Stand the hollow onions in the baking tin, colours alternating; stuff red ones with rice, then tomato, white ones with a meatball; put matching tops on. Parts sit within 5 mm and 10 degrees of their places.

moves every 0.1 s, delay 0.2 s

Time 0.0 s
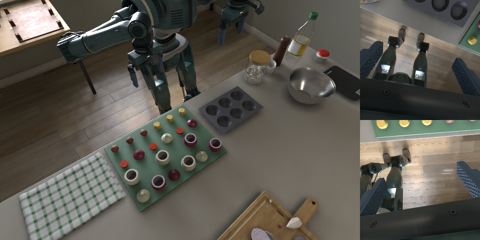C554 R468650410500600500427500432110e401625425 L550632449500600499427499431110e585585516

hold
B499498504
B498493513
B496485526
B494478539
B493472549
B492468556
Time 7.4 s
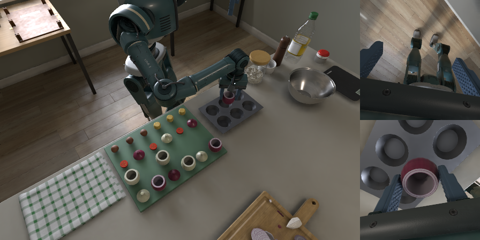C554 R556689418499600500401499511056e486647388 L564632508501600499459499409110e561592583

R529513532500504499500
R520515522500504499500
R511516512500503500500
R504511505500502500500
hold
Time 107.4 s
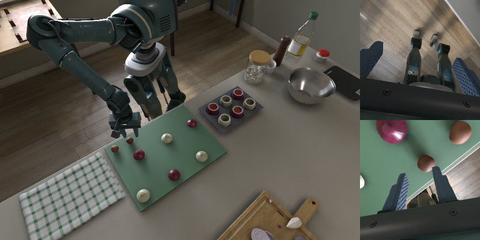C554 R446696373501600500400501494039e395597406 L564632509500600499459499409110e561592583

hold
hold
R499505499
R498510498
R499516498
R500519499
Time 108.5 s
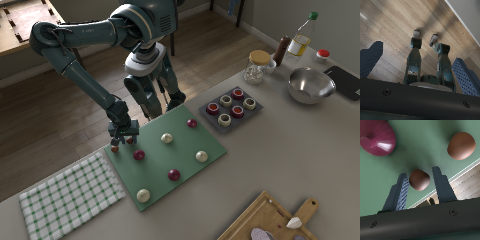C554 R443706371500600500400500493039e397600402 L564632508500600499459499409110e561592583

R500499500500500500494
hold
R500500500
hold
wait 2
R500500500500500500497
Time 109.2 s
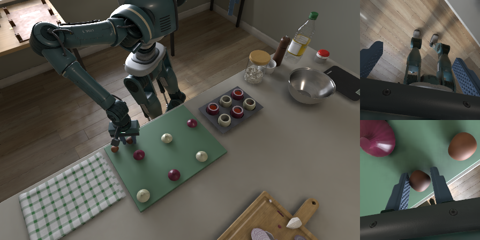C554 R443706371500600500400500493033e397600402 L564632509500600499459499409110e561592583

hold
hold
hold
R504487502e495498506
R510475505e493495509
R523471513499501500500e497497505
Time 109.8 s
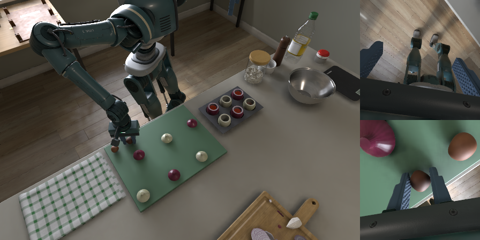C554 R443706372500600500400500493030e397600402 L564632508500600499459499409110e561592583

R537476520500503501500
R546484523500503501500
R548490524500503501500
R548494525500503500500
R549496526500503500500
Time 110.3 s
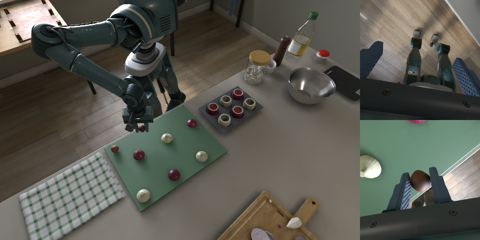C554 R461694379500600500400500497030e398600401 L564632509500600499459499409110e561592583

R550499525500503500500
R550500525500503500500
R550500525500503500500
R550500525500503500500
R550500525500503500500
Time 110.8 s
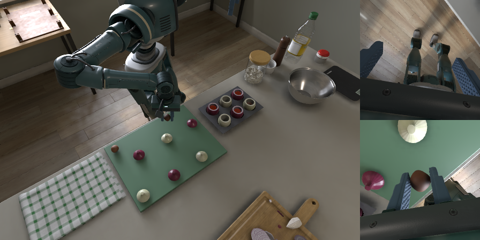C554 R487693392499600500400499503030e413617385 L564632508500600499459499409110e561592583

R551500525499503499500e558546492
R551500525499503499500e561538498
R551499526500503500500
R550500526500503500500
R551500526500503500500
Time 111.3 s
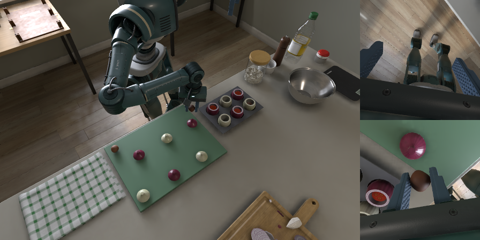C554 R514693405500600500400500509030e441642378 L564632508501600499459499409110e561592583

R551500526500503500500
R551500526500503499500e554505518
R548502525500503499500e548497518
R543502522500503499500
R534504517500503499500
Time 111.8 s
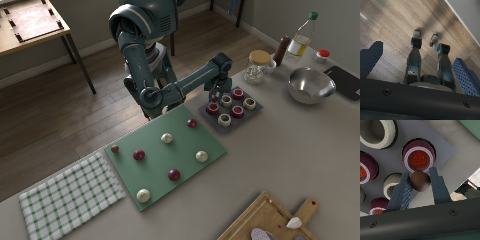C554 R541693418499600500401499515030e473652384 L564632508501600499459499409110e561592583

R523505511500503499500
R511504505
hold
R500500500
R500500500500500500500
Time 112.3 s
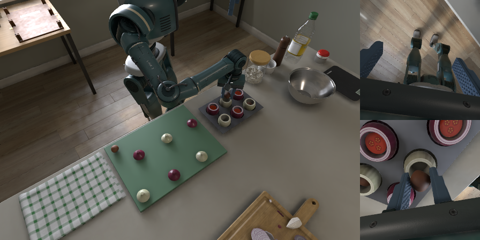C554 R554695424500600500402500520030e488652391 L564632509500600499459499409110e561592583

hold
R500501500
R500504500
R499508499
R499508499
R500506499
R500503500
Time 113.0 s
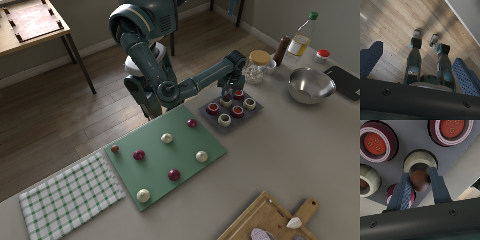C554 R554697424500600500402500520030e488652391 L564632509500600499459499409110e561592583

R500501500500500500509
R500500500
hold
hold
hold
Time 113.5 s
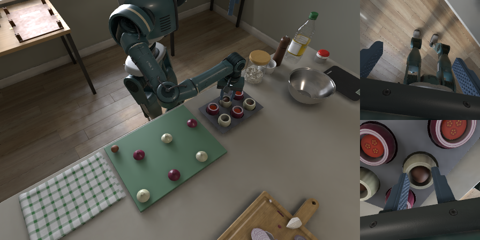C554 R554698424500600500402500520039e487653392 L564632509500600499459499409110e561592583

hold
R491493495
R481486490
R466486482500499500500
R455491477500498500500
R450496475500497500500
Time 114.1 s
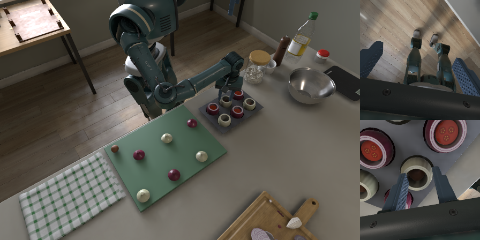C554 R551695422500600500402500520039e484652389 L564632509500600499459499409110e561592583

R449498474500497501500
R449499474500497501500
R449500474501497501500
R450500474501497501500
R450500474500497500500
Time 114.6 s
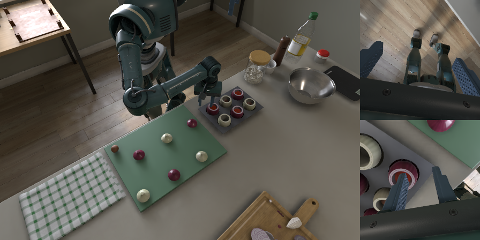C554 R525693409500600499401500515039e457646379 L564632508500600499459499409110e561592583

R450500475500497500500
R449500474500497501500
R450500474500498501500
R450501474501498500500
R450500474501498500500
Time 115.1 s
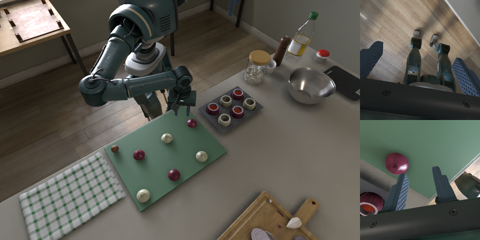C554 R498692396500600499400500509039e425630379 L564632509500600499459499409110e561592583

R450500474500497500500e460460529
R450500474500497500500e465466531
R451500474500497500500e469471531
R451500473500497500500
R451501473500497500500
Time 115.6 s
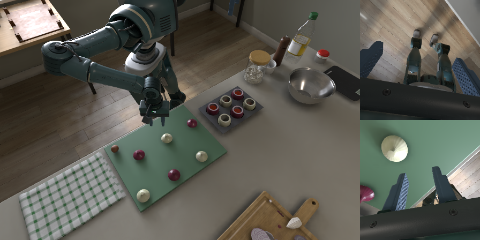C554 R471692383500600500400500504039e403608394 L564632509500600499459499409110e561592583

R450502474500497500500
R451502474500497500500
R454504475500497500500
R458506477500497500500
R468508483500497500500
